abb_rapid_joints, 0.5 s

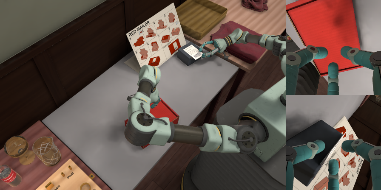R joints 65 48 -85 57 -37 68 60, 619 -250 81, 30 89 -35, 12 33 94, 32, tips 0 -24 146, 21 12 146, -20 12 146. L joints 123 56 -125 113 -104 92 37, 442 318 189, 1 0 -100, 97 25 1, 24, tips 0 22 145, 16 -10 145, -16 -10 145. Torso joints 330. Base. Camera -73 728 1185, 48 -35 -81, -59 -80 0
T_ROB_R: MoveAbsJ [65.3,48.3,-85.0,56.7,-36.9,68.0,59.5], vmax, fine, tool0;
T_ROB_R: g_MoveTo 31.7;
T_ROB_R: Set_thumb [0.0,-24.1,146.5];
T_ROB_R: Set_index [20.5,11.9,146.1];
T_ROB_R: Set_middle [-20.4,12.1,146.1];
T_ROB_L: MoveAbsJ [123.3,56.1,-125.5,112.9,-103.6,91.6,37.0], vmax, fine, tool0;
T_ROB_L: g_MoveTo 23.8;
T_ROB_L: Set_thumb [0.0,21.9,145.4];
T_ROB_L: Set_index [16.3,-9.6,145.3];
T_ROB_L: Set_middle [-16.4,-9.6,145.2];
Set_torso [329.6];
Set_base [0.0,0.0,0.0];

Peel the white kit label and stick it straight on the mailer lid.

T_ROB_R: MoveAbsJ [65.0,47.8,-84.7,56.8,-36.6,67.4,59.7], vmax, fine, tool0;
T_ROB_R: g_MoveTo 32.1;
T_ROB_R: Set_thumb [0.0,-24.3,146.5];
T_ROB_R: Set_index [20.6,11.5,146.1];
T_ROB_R: Set_middle [-20.6,12.4,146.0];
T_ROB_L: MoveAbsJ [123.3,56.1,-125.5,112.8,-103.6,91.6,36.8], vmax, fine, tool0;
T_ROB_L: g_MoveTo 28.8;
T_ROB_L: Set_thumb [0.0,22.9,146.4];
T_ROB_L: Set_index [19.3,-11.6,146.3];
T_ROB_L: Set_middle [-19.3,-11.6,146.2];
Set_base [0.0,-0.1,0.0];
